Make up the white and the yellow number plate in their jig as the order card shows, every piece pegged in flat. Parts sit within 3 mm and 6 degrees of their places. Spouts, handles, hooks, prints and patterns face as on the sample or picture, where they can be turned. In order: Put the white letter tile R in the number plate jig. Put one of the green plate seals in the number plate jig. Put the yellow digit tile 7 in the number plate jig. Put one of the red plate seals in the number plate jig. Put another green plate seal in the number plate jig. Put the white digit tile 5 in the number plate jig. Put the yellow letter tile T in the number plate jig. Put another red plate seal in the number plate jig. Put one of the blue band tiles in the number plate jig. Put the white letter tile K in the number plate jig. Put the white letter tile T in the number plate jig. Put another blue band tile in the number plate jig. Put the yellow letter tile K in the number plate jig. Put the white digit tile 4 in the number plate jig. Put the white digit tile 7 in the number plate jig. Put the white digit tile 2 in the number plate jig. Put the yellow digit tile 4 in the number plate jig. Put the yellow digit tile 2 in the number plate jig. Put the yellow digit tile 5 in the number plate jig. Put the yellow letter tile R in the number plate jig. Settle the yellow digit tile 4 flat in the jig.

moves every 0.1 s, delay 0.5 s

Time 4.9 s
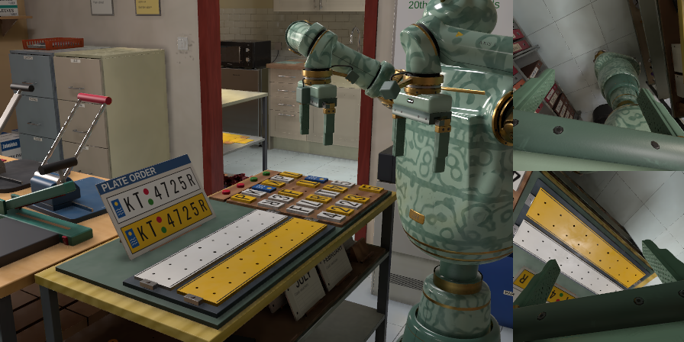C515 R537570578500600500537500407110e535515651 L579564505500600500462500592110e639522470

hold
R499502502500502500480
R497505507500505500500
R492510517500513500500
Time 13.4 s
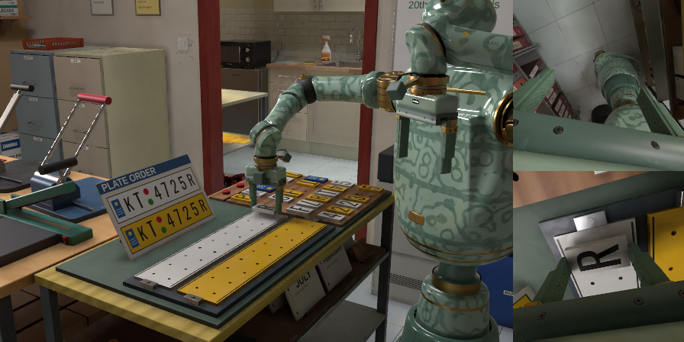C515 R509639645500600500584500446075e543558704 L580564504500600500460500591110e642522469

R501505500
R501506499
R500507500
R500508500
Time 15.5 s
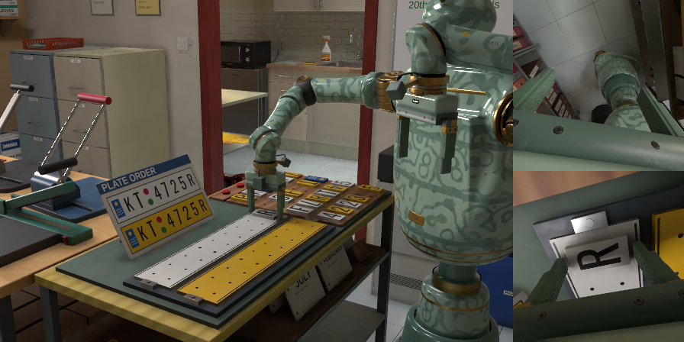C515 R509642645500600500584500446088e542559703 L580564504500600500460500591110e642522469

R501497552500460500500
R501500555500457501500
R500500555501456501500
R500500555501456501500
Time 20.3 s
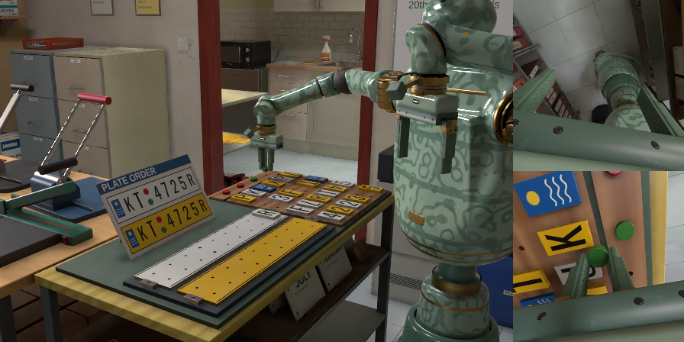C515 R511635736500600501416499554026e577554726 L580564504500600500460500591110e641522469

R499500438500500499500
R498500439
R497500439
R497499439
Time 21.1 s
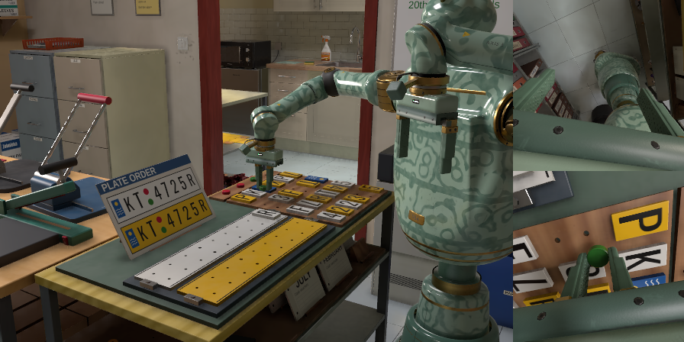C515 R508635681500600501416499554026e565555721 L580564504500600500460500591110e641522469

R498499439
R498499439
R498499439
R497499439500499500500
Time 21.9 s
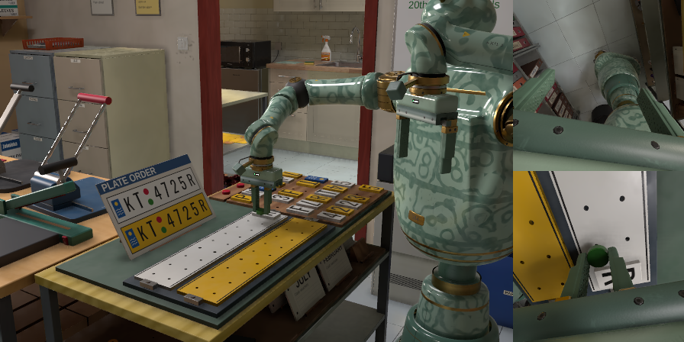C515 R506635627500600500416499554026e535559693 L580564504500600500460500591110e641522469

R497500440
R497502443
R497505449
R498507463
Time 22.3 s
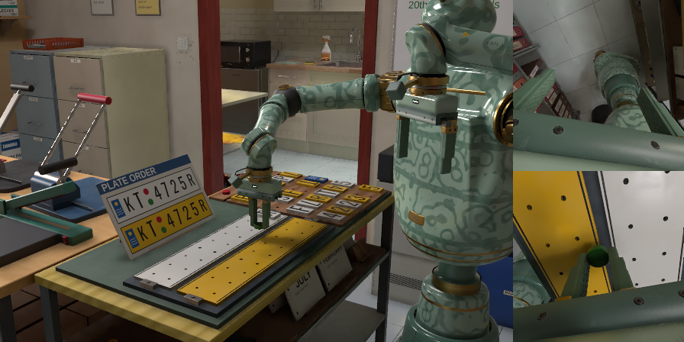C515 R504635600500600500416500554026e525562670 L580564504500600500460500591110e641522469

R498508478
R498507490
R499504498
hold
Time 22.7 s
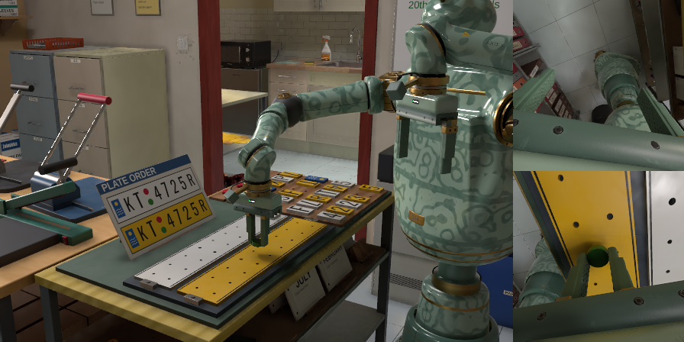C515 R503636574501600500416500554026e524564644 L580564504500600500460500591110e641522469

R500500501
hold
hold
R501501501
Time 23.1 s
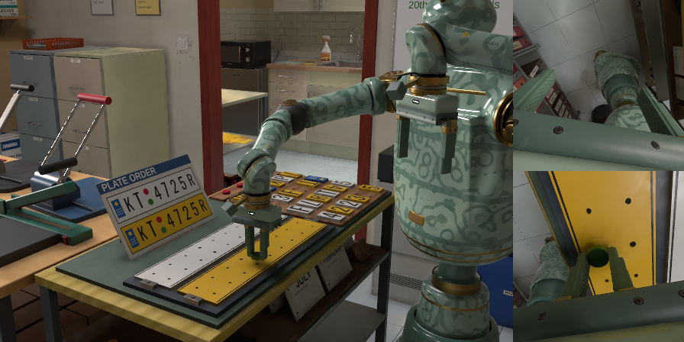C515 R503639565500600500416500554026e527566631 L580564504500600500460500592110e641522469

R502502502
R502502503
R501501502
R500503501
R500504501
R500505500
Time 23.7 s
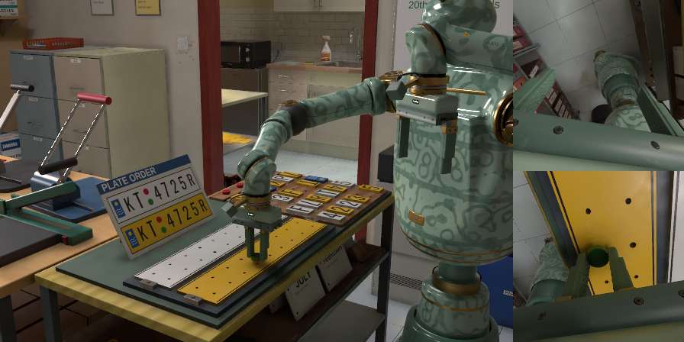C515 R503640565500600500416500554026e527567631 L580564504500600500460500591110e641522469

R500506500
R501506500
R500508500
R500507500
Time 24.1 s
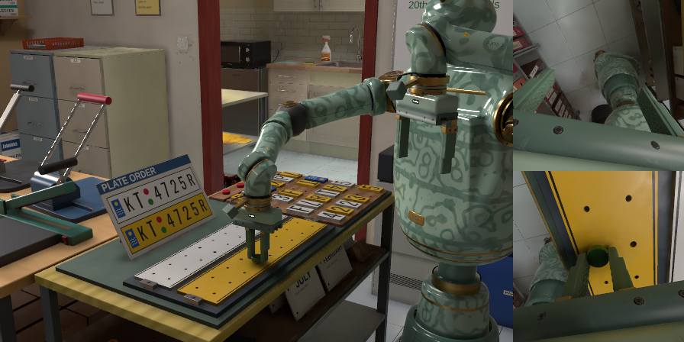C515 R503641566500600500416500554026e527567632 L580564504500600500460500591110e641522469

R500508500
hold
hold
R500504501
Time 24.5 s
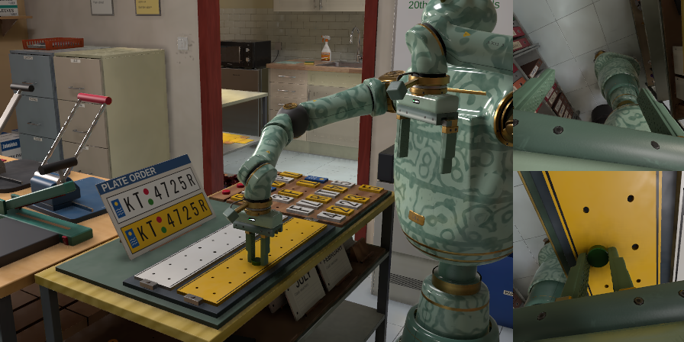C515 R503643566500600500416500554026e527569631 L580564504500600500460500591110e641522469

R500501501500500499511
hold
R500500500
hold
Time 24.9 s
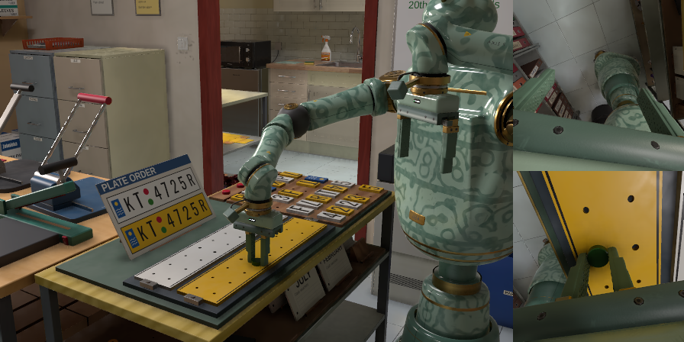C515 R503643566499600500416500554026e527569631 L580564504500600500460500592110e641522469

hold
R500497501
R500494501
R500490500
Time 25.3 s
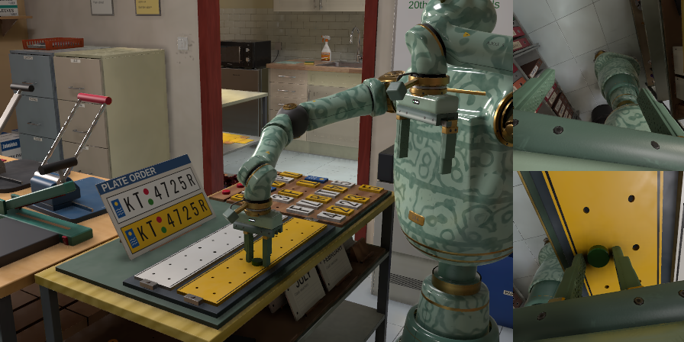C515 R503644566500600500416500554037e527569631 L580564504500600500460500591110e642522469

R501487502500501500500
R501486510500505500500
R501487520500509500540
R502490535500516500540
R503493549500522500540
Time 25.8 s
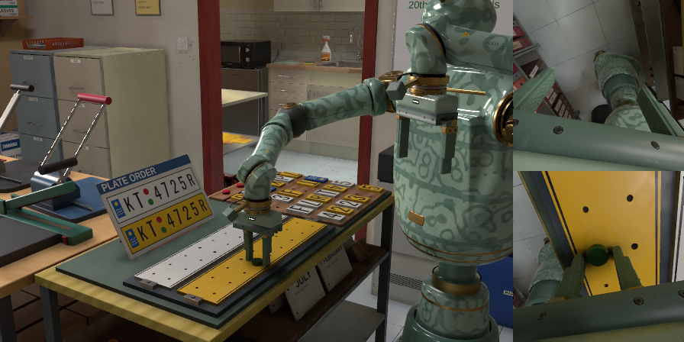C515 R503642566500600500416500554037e527568632 L580564504500600500460500591110e641522469

R504496557500526499523
R505499560501528499500
R506501561501529499500
R506501561500529499500
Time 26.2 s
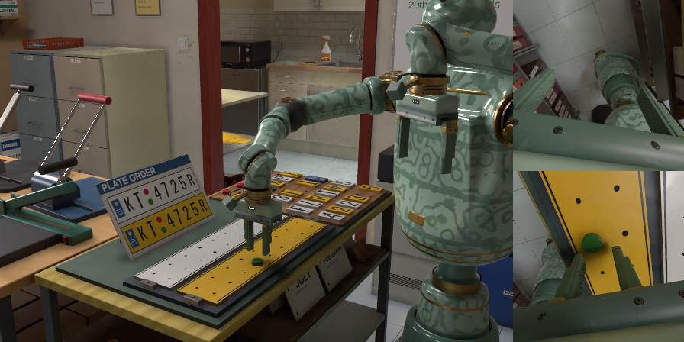C515 R503637570500600500420500560037e525565637 L580564504500600500460500591110e641522469

R506500561500529499500
R507500561501529499500
R507500561501528499500
R508501560500528499500
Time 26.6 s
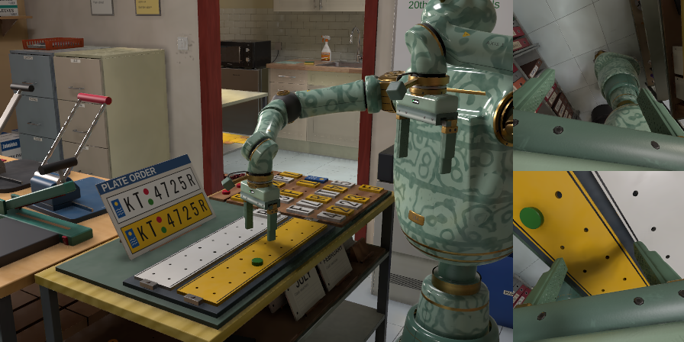C515 R505635593499600500447500585090e524564661 L580564504500600500460500591110e641522469

R508501560500529499500
R508500560501529499500
R509500560501528500500
R510500559500528500500
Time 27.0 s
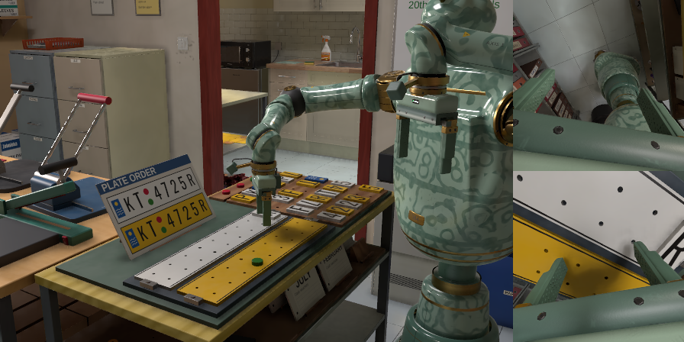C515 R507635620500600500489500599090e532564686 L580564504500600500460500591110e642522469

R510500560500528499500
R510500560500528499500
R511501559500529500500
R511500559501529500500
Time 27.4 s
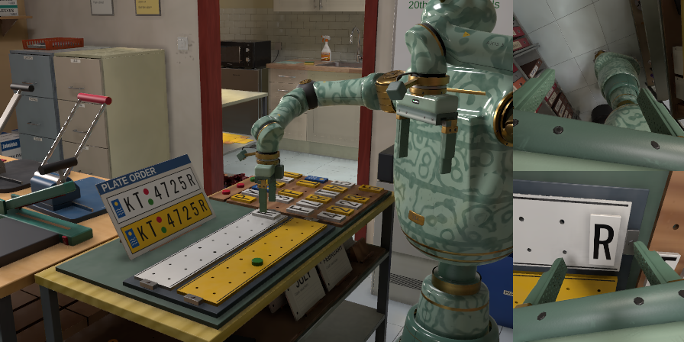C515 R511635646500600500532500595090e546562707 L580564504500600500460500591110e642522469

R511500559501528499500
R512500559500528499500e533490511
R513500559500528500500
R513500559500528500500
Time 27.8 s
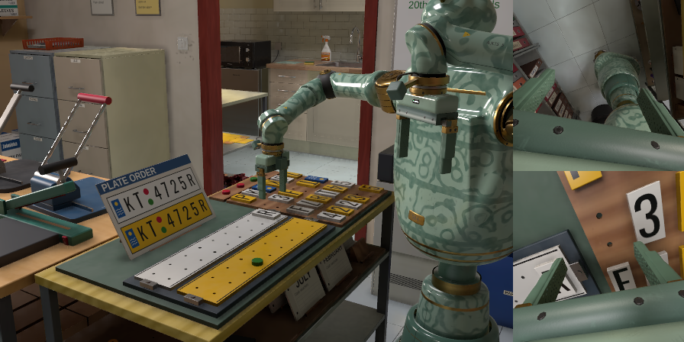C515 R515635673500600499569500573090e564555720 L580564504500600500460500591110e642522469

R514501559500528499500
R513500558500528500500
R514500558501528500500e516499502
R515501558501528500500e512504502
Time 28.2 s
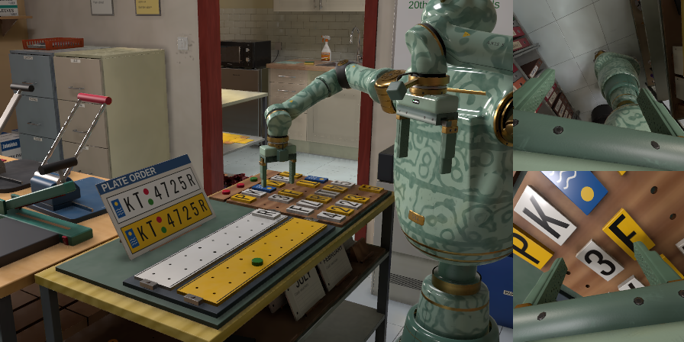C515 R520635699500600500593500536090e579549727 L580564504500600500460500591110e642522469

R514505555500527500500
R513508549500524500500
R509510535501517500500
R505510522501510500500
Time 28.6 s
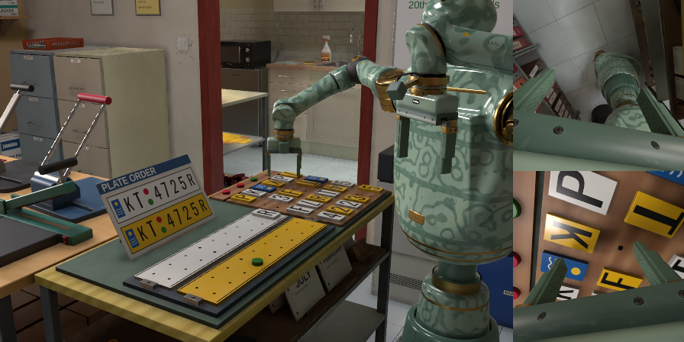C515 R526635725500600499600500494090e590546729 L580564504500600500460500591110e642522469

R503508511501505500500
R501505503
hold
hold
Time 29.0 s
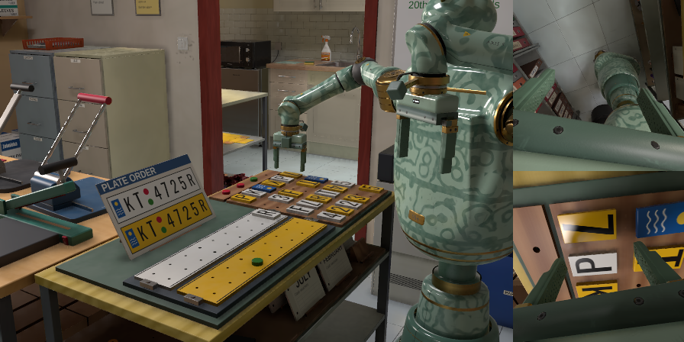C515 R533637749500600499589500455090e593547729 L580564504500600500460500591110e642522469

R500500499
hold
hold
R499502499
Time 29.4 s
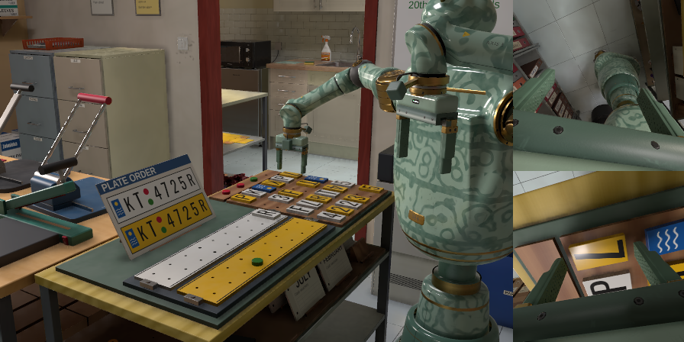C515 R534641755500600500584500446090e591549729 L580564504500600500460500591110e642522469

R498505497
R498508497
R500508499
R500506500500499500500
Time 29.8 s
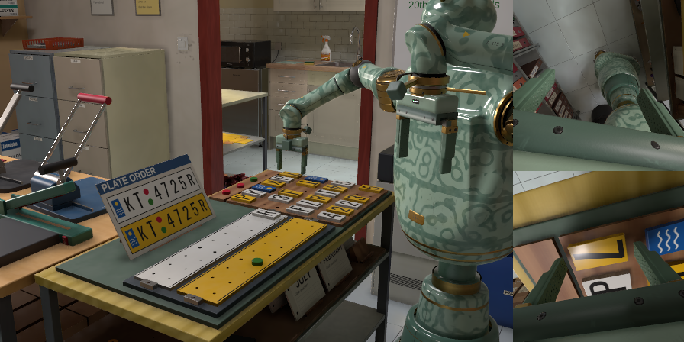C515 R534641754500600500584500446090e591549729 L580564504500600500460500591110e641522469

R500504500500499500460
R501502500500500500460
R501500500500500500460
R500500500500500500490
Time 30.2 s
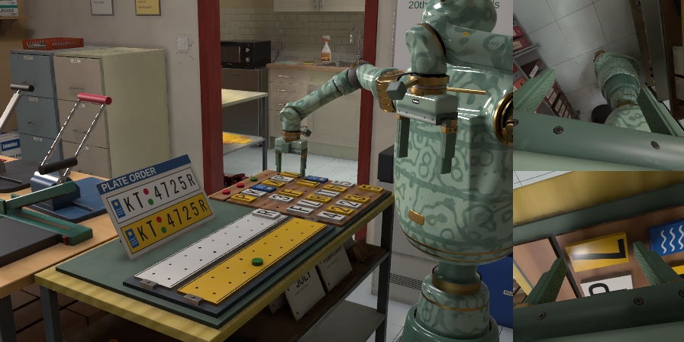C515 R534643754500600500584500446090e590550729 L580564504500600500460500591110e641522469

R500499500500500500490
R500497500500500500490
R501493500
R501489500
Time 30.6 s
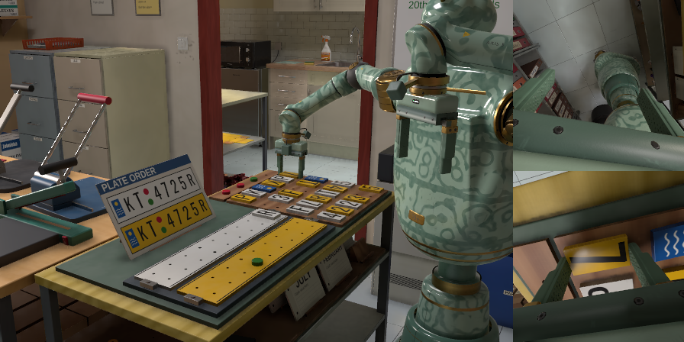C515 R534645754500600500585500447075e589550729 L580564504500600500460500591110e641522469

R500485498500499500500
R498484490500494500500e508496501
R496485479500488500500e508496501
R492488463500480500500e504494500
R489491450500472500500e499493499
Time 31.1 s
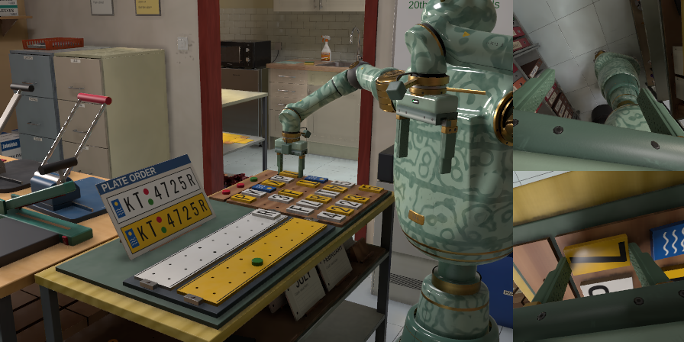C515 R534644754500600500585500447075e590550729 L580564504500600500460500591110e641522469

R487495441500467500500e493497499
R487498437499465500500e488500499
R488499436499464500500e483502498
R489500436500464500500
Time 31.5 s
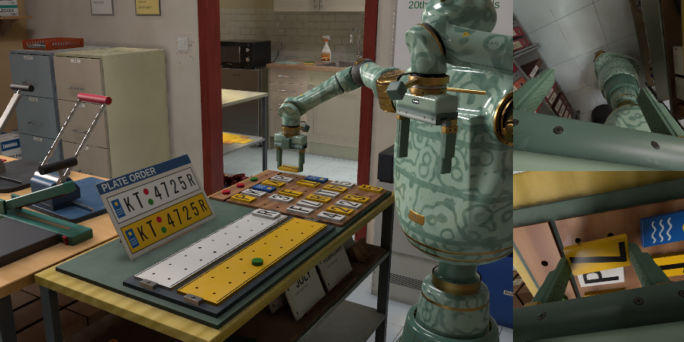C515 R533637749500600501589501455075e593548729 L580564504500600500460500591110e641522469

R489499437500465500500
R490499436499465500500
R491500436499464500500
R491500436500464500500
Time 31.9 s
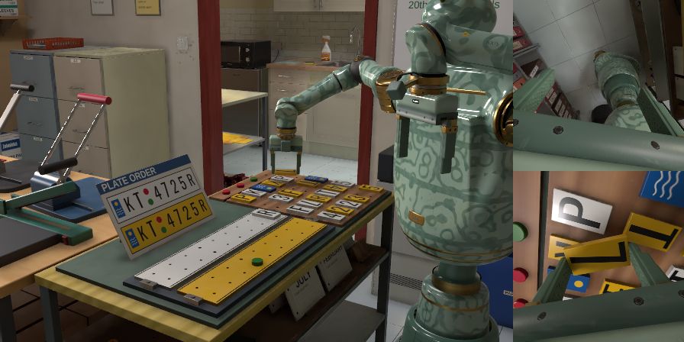C515 R528635728500600501600500494075e591546729 L580564504500600500460500591110e641522469

R491499436500464500500
R492499436500464501500
R493499436500465501500
R494499436499465500500e457517469
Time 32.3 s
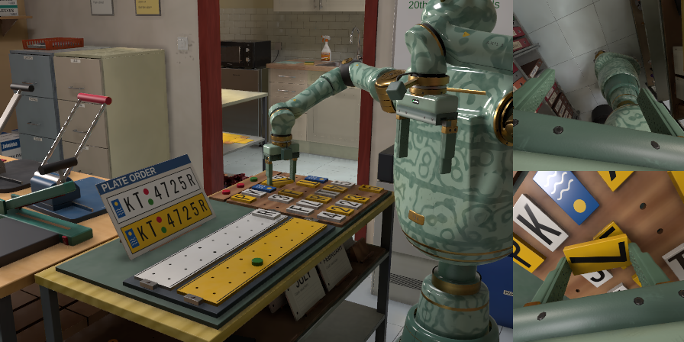C515 R522635696500600500585500553075e579548727 L580564504500600500460500591110e641522469

R495499436499464500500
R494499436500464501500
R496499436500465500500
R496499436499465500500
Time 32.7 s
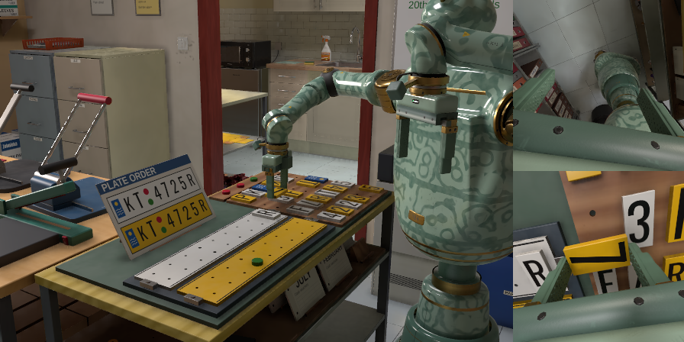C515 R518635668500600501544499590075e562556720 L580564504500600500460500591110e641522469

R497500436499464501500
R498500437499465501500
R498502440499467501500
R499506446500470500500
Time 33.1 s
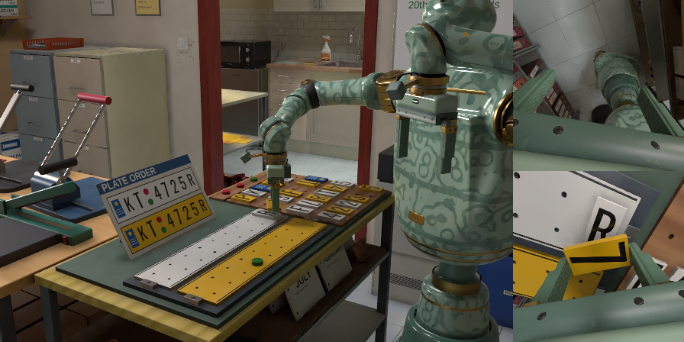C515 R516635643500600500497500600075e543563703 L580564504500600500460500591110e641522469

R500508460500478500500
R500508476499487501500
R500507489499494501500
R500505498499498500500
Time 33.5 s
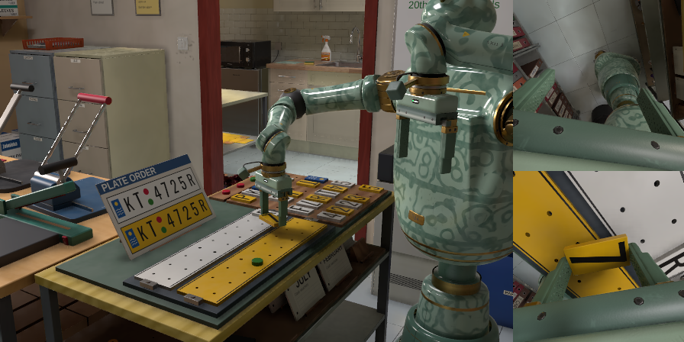C515 R514635611500600500440500580075e529566680 L580564504500600500460500591110e641522469

hold
hold
R500500500
hold
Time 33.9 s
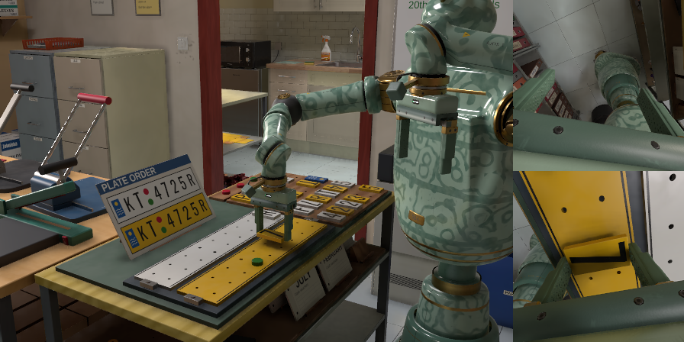C515 R513638593500600501417500555075e525567662 L580564503500600500460500591110e641522469

hold
R501501501
R501502501
R501502501
R500503500
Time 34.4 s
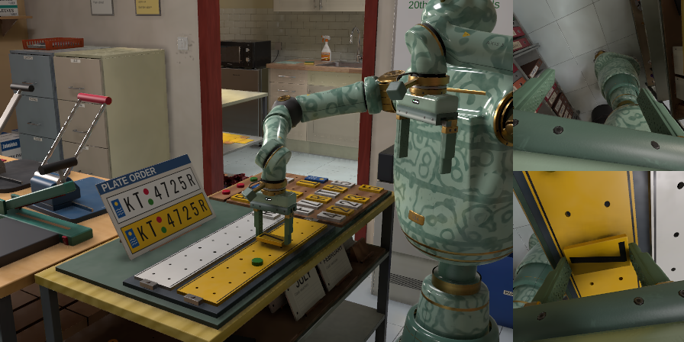C515 R513640592500600500416500554075e525568662 L580564504500600500460500591110e641522469

R500504500
R500505500
R501506500
R500509500
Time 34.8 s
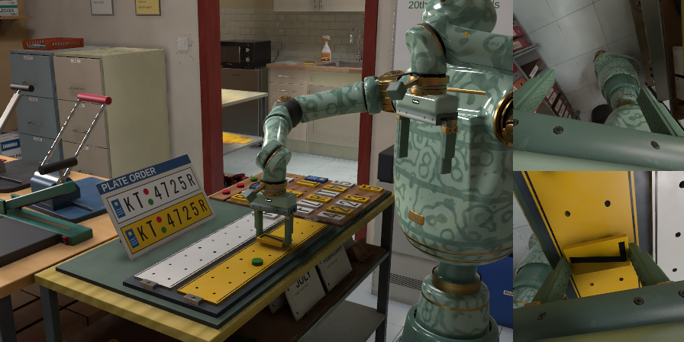C515 R513641592500600500416500554075e525569662 L580564504500600500460500591110e641522469

R500512500
R500514500
hold
R500512500
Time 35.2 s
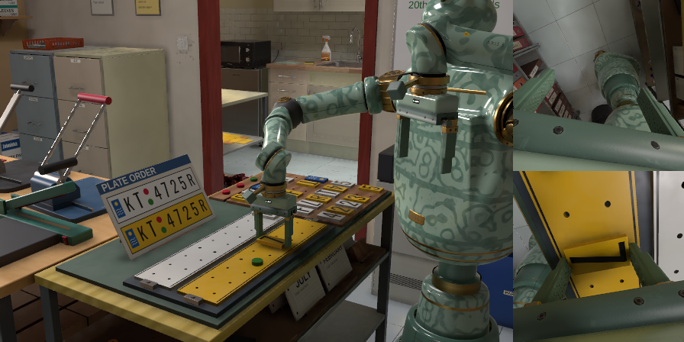C515 R513642592500600499416500554075e525569662 L580564504500600500460500591110e641522469

hold
hold
R500505500
R500501500
